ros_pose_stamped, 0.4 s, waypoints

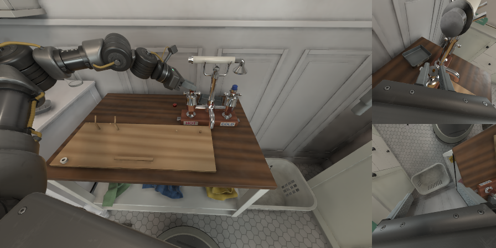R 472 -359 273, 0 0 -100, 0 100 0, 110. L 623 139 189, 50 -68 -53, -81 -59 0, 25. Base. Head 16 44. Camera 128 24 458, 69 20 -70, 27 -96 0
right_pose: {position: {x: 0.4718, y: -0.3587, z: 0.2726}, orientation: {x: 0.000, y: 1.000, z: 0.001, w: 0.002}}
right_gripper: {position: 0.1100}
left_pose: {position: {x: 0.6227, y: 0.1390, z: 0.1895}, orientation: {x: 0.781, y: -0.397, z: 0.430, w: 0.220}}
left_gripper: {position: 0.0249}
base: {forward: 0.0000, left: 0.0000, turn_left: 0.000}
head: {pan: 0.279, tilt: 0.771}

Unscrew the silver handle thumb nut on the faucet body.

right_pose: {position: {x: 0.4733, y: -0.3599, z: 0.2721}, orientation: {x: 0.000, y: 1.000, z: 0.001, w: 0.002}}
left_pose: {position: {x: 0.6206, y: 0.1383, z: 0.1919}, orientation: {x: 0.872, y: -0.092, z: 0.478, w: 0.053}}
left_gripper: {position: 0.0098}
